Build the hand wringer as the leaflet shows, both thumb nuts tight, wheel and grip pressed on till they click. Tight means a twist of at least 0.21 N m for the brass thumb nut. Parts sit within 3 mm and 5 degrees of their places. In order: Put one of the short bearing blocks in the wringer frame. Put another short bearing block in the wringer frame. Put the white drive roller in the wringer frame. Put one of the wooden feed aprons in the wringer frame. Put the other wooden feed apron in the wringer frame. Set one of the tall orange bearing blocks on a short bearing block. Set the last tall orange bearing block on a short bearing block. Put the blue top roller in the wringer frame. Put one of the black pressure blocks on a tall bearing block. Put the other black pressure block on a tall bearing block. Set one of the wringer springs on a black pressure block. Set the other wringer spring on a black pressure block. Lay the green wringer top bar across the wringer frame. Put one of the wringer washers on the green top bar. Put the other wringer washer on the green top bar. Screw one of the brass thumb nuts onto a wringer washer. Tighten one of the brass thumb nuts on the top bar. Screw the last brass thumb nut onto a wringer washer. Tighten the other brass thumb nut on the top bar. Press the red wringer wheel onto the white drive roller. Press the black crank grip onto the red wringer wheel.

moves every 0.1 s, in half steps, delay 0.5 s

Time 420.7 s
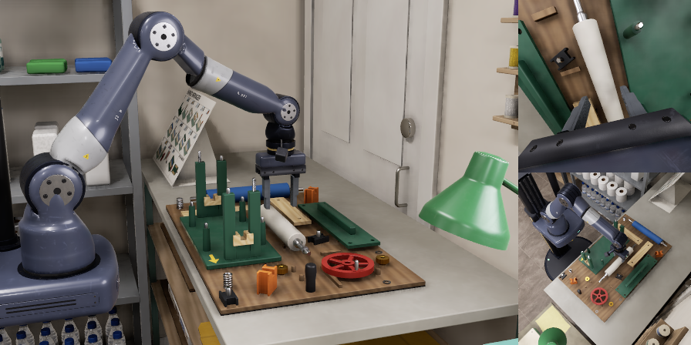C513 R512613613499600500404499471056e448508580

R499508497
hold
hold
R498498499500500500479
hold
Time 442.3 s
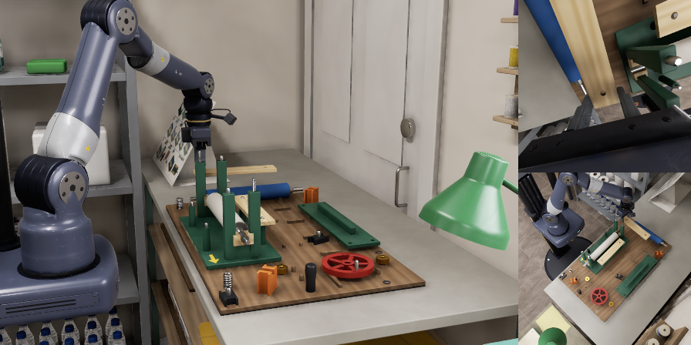C513 R459597656500600501520501402045e421499594

R496472446497560501500
R497486444497562501500
R497504444500562500500
R494520445500562500500
R496542447500562500500
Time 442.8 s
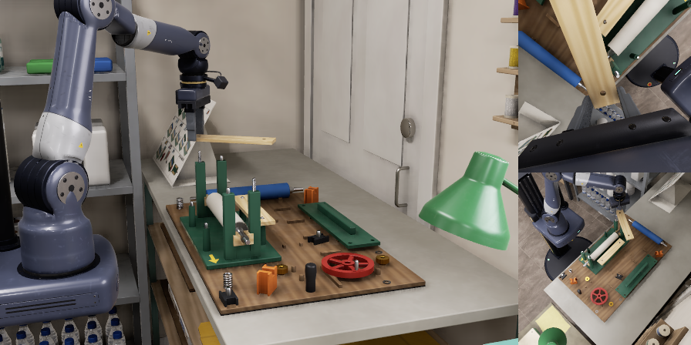C513 R459574645500600501470501405045e413491578

R496562452500558500500
R497586456500552500500
R499600468498542499500
R499594480498526499500
R499576491
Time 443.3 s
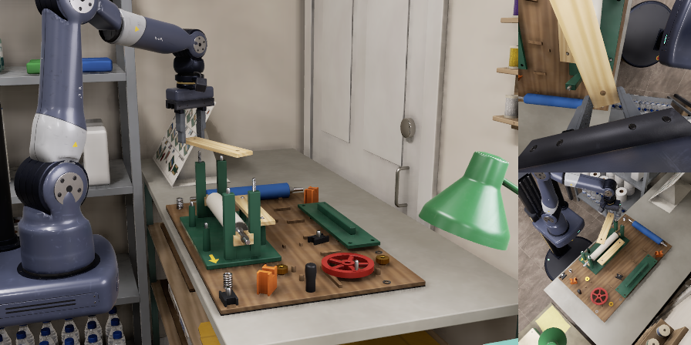C513 R458574630499600501422500438045e407488568

R499556496
R501538498
R501518498
R499504497
hold
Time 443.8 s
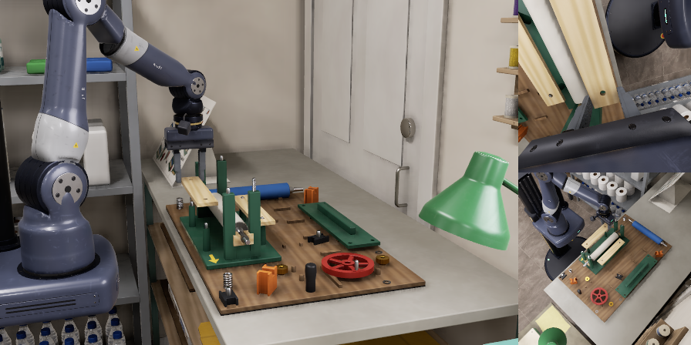C513 R457598622499600501404499471045e410489569

hold
R501504498
R501508498498500499500
R499510497
R498510499
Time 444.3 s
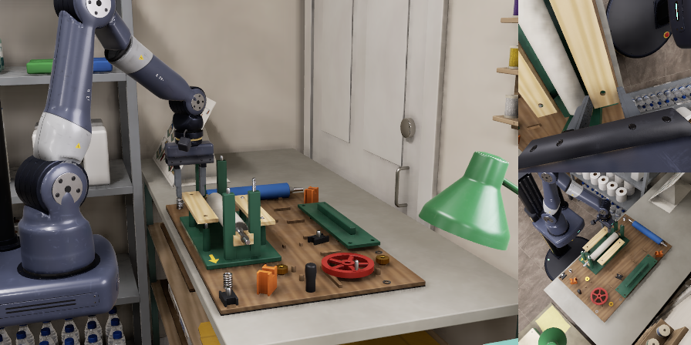C513 R457605621499600501404500471045e414490573

R498510499
R499510497
R501510498
R501510498
R499506497
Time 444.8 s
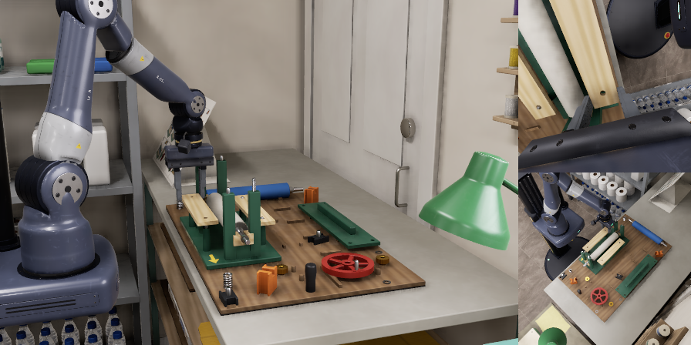C513 R457607621500600500404500471045e415491574

hold
hold
hold
hold
hold
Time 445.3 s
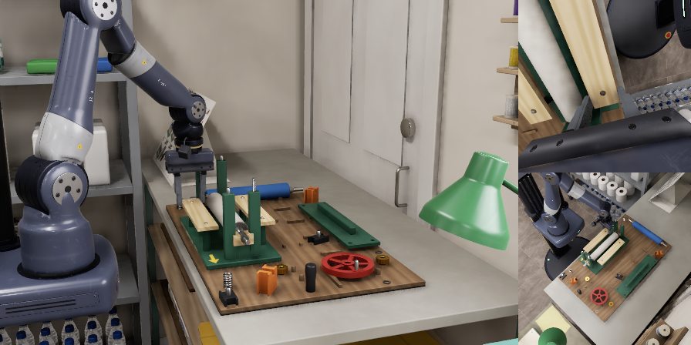C513 R457610621500600500404500471045e416492576

R500500500
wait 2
R499500497501500498510
R499500497501500498508
R499500497500500500500
hold
R501496498
R501478498
R501454498500500500485
R503432492
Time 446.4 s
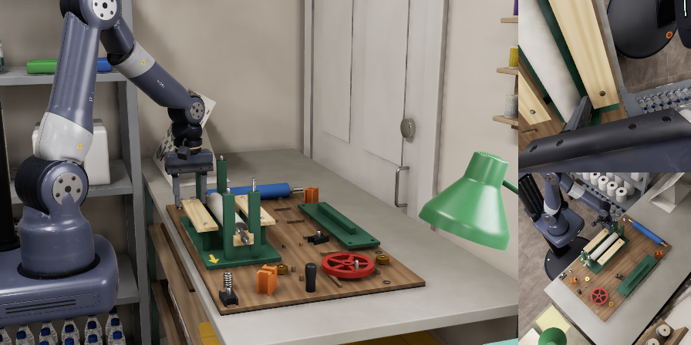C513 R457611621500600500404500471053e416492576

R506418483502502501500
R517410464504508499500
R529410443504514499500
R538420424505518498500
R544438414505520498500
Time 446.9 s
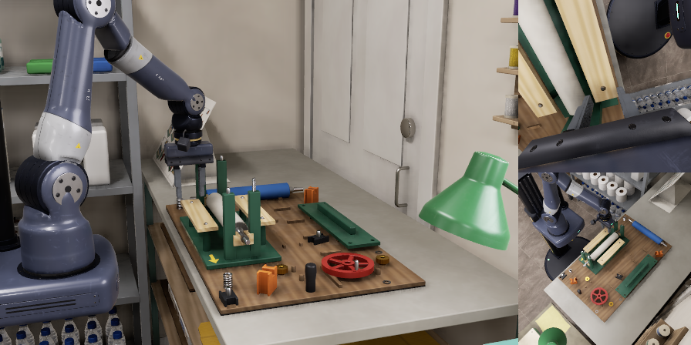C513 R457604621500600500404500471040e414491574

R549452405507520498500
R553464400507520498500
R554478398507520498500
R555490394506522500500
R556500393506522500500
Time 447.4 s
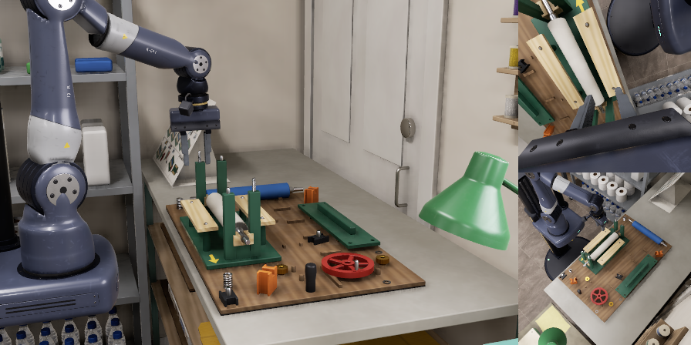C513 R464581607502600505402502482038e403487559

R555508394507520498500
R555518394507520498500
R554528396506520500500
R553540400506520500500
R549550405506520500500
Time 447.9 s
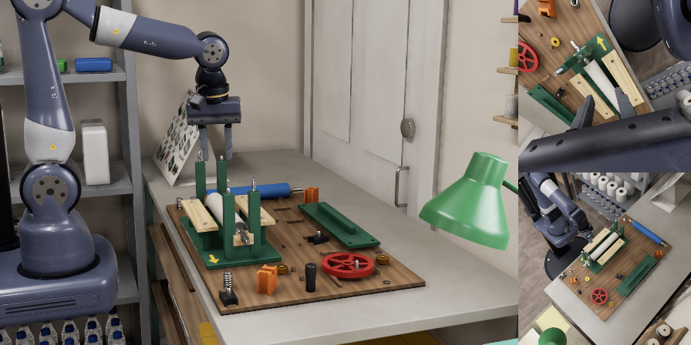C513 R479573580504599512400503502038e398487555

R545566410506520500500
R542578418506518500500
R535592434504516501500
R527600450504512501500
R515596469502508501500
